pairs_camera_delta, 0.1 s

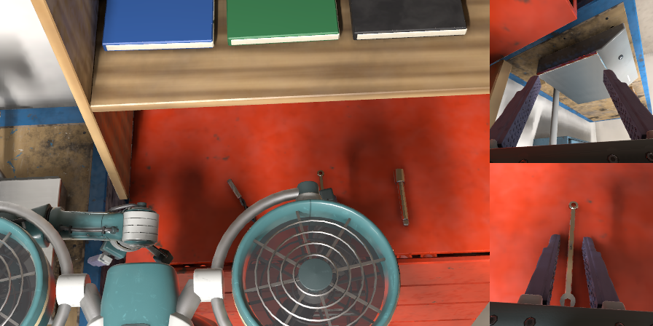R 160 78 1534, 0 -36 93, 100 -5 -2, 28. L -270 150 1456, -43 18 89, -41 84 -37, 80. Camera 1409, -5 -47 -88

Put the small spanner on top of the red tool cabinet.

R: position x=-1 y=-8 z=-15 rotation rx=+0.0 ry=+0.1 rz=+0.0 | L: position x=+0 y=+0 z=+0
